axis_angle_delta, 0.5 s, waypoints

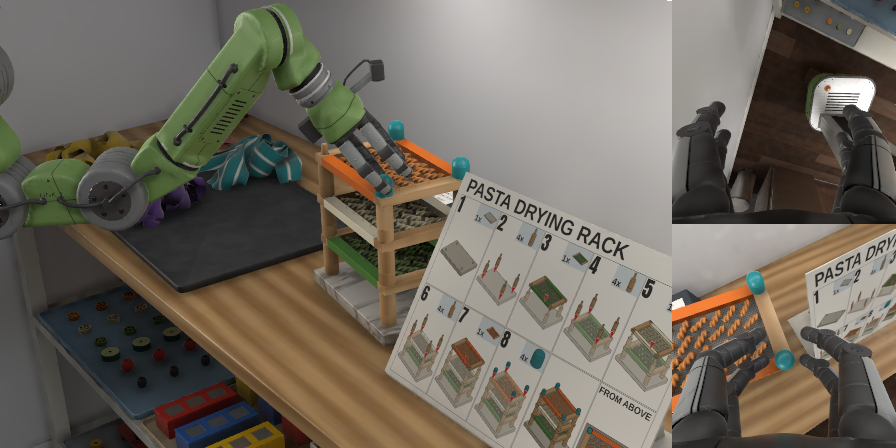R 405 -672 265, 41 -46 -79, -75 -67 0, 37, tips 18 -27 147, 18 27 147, -18 27 147, -18 -27 147. L 245 436 69, 0 0 -100, 0 -100 0, 126, tips 18 74 147, 18 -74 147, -18 -74 147, -18 74 147. Base. Camera -744 -1438 803, 73 55 -41, 58 -81 -5

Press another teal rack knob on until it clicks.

right position: 0.1 0.0 -0.2; rotation: -0.98 -0.01 -0.19 0.2; gripper: 3.8; thumb: 0.0 0.0 0.0; index: 0.0 0.0 0.0; middle: 0.0 0.0 0.0; ring: 0.0 0.0 0.0
left position: 0.1 0.0 0.0
base: 0.0 0.0 0.0
